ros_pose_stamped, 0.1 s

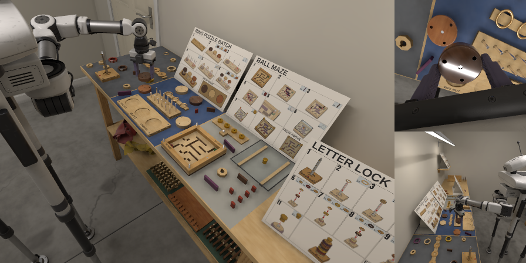R 667 180 121, 0 0 -100, 58 -81 0, 68. Base. Camera 181 -800 696, 49 57 -66, 78 -63 4
pose: {position: {x: 0.6669, y: 0.1803, z: 0.1210}, orientation: {x: 0.952, y: 0.307, z: -0.002, w: 0.002}}
gripper: {position: 0.0683}
base: {forward: 0.0000, left: 0.0000, turn_left: 0.000}

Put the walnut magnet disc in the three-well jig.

pose: {position: {x: 0.6363, y: 0.1701, z: 0.1210}, orientation: {x: 0.973, y: 0.231, z: -0.002, w: 0.002}}
gripper: {position: 0.0580}
base: {forward: -0.0002, left: 0.0001, turn_left: 0.000}
